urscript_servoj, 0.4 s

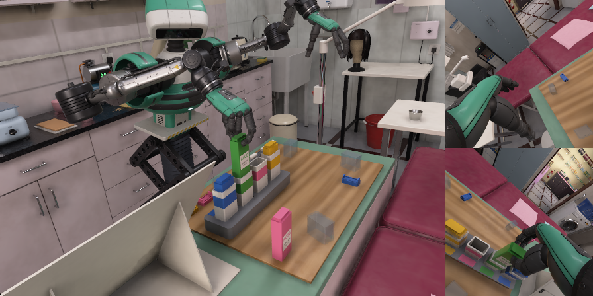R joints 104 73 -79 111 73 -73 38, 543 -294 227, 2 0 -100, 100 3 2, 21, tips 16 30 124, 24 66 125, 6 65 125, -10 42 56, -22 41 51. L joints 116 42 -73 89 75 -92 45, 584 168 365, 1 -1 -100, -100 0 -1, 96, tips 15 12 123, 21 -106 124, 4 -106 125, -13 -107 122, -28 -104 102. Torso joints 211. Base. Camera 997 -918 546, -58 71 -40, 79 60 -9
servoj([1.8075, 1.2672, -1.3746, 1.9396, 1.2816, -1.2805, 0.6687]) # right
rq_move(200) # right
set_thumb([0.016, 0.030, 0.124]) # right
set_index([0.024, 0.066, 0.125]) # right
set_middle([0.006, 0.065, 0.125]) # right
set_ring([-0.010, 0.042, 0.056]) # right
set_little([-0.022, 0.041, 0.051]) # right
servoj([2.0194, 0.7317, -1.2680, 1.5615, 1.3028, -1.6131, 0.7858]) # left
rq_move(0) # left
set_thumb([0.015, 0.012, 0.123]) # left
set_index([0.021, -0.106, 0.124]) # left
set_middle([0.004, -0.106, 0.125]) # left
set_ring([-0.013, -0.107, 0.122]) # left
set_little([-0.028, -0.104, 0.102]) # left
set_torso([0.211])
set_base([0.000, 0.000, 0.0000])

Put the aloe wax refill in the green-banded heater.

servoj([1.7988, 1.2731, -1.3775, 1.9448, 1.2752, -1.2708, 0.6712]) # right
rq_move(240) # right
set_thumb([0.017, 0.049, 0.118]) # right
set_index([0.023, 0.057, 0.123]) # right
set_middle([0.005, 0.056, 0.121]) # right
set_ring([-0.010, 0.043, 0.055]) # right
set_little([-0.021, 0.041, 0.051]) # right
